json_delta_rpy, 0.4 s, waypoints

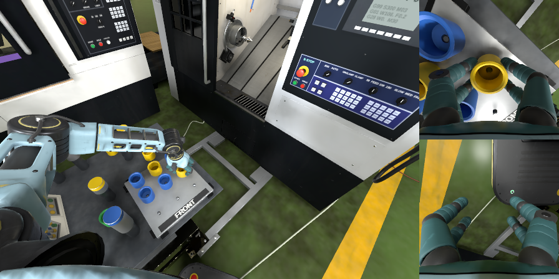R 87 -234 509, 0 0 -100, 0 100 0, 63, tips 19 -40 131, 19 40 131, -19 40 131, -19 -40 131. L 466 256 864, 14 2 -99, 11 -99 0, 34, tips 19 25 130, 19 -25 131, -19 -27 131, -19 27 131. Base. Head 17 49. Camera 127 24 1507, 63 19 -75, 30 -96 0

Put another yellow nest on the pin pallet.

{"right": {"position": {"x": 0.7, "y": -0.2, "z": 0.0}, "thumb": {"thumb_x": 0.0, "thumb_y": 0.6, "thumb_z": 0.3}, "index": {"index_x": 0.0, "index_y": 0.0, "index_z": 0.1}, "middle": {"middle_x": 0.0, "middle_y": 0.0, "middle_z": 0.1}, "ring": {"ring_x": 0.0, "ring_y": 0.0, "ring_z": 0.2}}, "left": {"position": {"x": 0.2, "y": -0.9, "z": 0.4}, "rotation": {"roll": 0.5, "pitch": 0.0, "yaw": 0.0}, "grip": 0.35, "thumb": {"thumb_x": 0.1, "thumb_y": 3.4, "thumb_z": 0.2}, "index": {"index_x": 0.0, "index_y": -3.6, "index_z": 0.0}, "middle": {"middle_x": 0.0, "middle_y": -3.7, "middle_z": 0.1}, "ring": {"ring_x": 0.0, "ring_y": 3.3, "ring_z": 0.1}}, "base": {"forward": 0.0, "left": -0.1, "turn_left": 0.0}}
